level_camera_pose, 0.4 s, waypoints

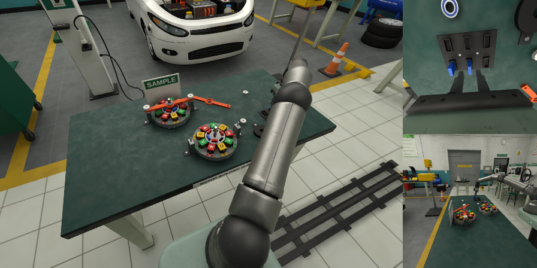R 398 602 751, -7 98 16, -92 0 -39, 28. Camera 671, 0 75 66, 100 0 0
R600651438493598516408500461028

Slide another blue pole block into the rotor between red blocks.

R600655438493598516408500460028
